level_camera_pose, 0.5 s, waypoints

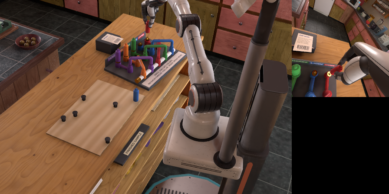R 63 1067 1915, 0 100 -1, -53 1 85, 10, tips 22 44 176, 23 86 178, 9 64 89, -14 61 79, -31 60 72. Base. Camera 1234, 3 65 76, 100 -5 0
R516767729500600499447501585010t500500500i500500500m500500500r500500500l500500500 B500500500

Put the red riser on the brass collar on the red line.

R516774730500600500448500585000t503520494i503483494l501500500
